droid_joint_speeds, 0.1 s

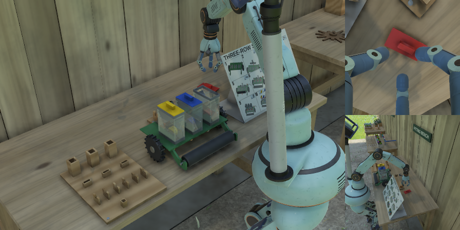R joints 33 33 86 6 55 -31, 459 -297 119, 0 1 -100, 100 -8 0, 40, tips 0 -28 147, 24 14 147, -24 14 146. Torso joints 264. Base. Camera -474 1274 1054, 50 -67 -55, -82 -57 -4

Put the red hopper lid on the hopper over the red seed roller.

[0.07, 0.38, -0.16, 0.03, -0.21, -0.11, 0.72, 0.000, 0.000, 0.000, 0.000, 0.000, 0.000, 0.000, 0.000, 0.000, 0.000, 0.000, 0.000, 0.00]
